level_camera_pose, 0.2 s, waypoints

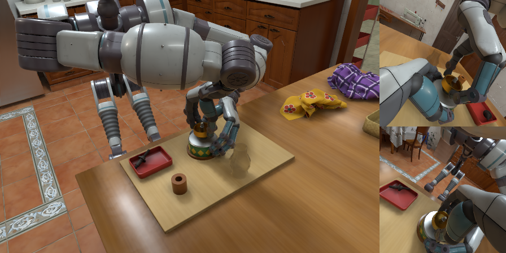R 7 470 672, 0 100 -1, -58 1 82, 46, tips 21 24 153, 34 91 155, 9 90 154. L 12 522 676, -74 47 -49, -55 1 84, 84, tips 22 -7 153, 30 -111 155, 6 -111 155. Base. Camera 1388, -4 57 82, 100 7 0
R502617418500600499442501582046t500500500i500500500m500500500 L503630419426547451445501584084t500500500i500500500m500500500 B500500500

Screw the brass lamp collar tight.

R502618418500600500491500600032t502518497i499492499m500492498 L503631419426547451445501584069t500482500i499511500m500507499
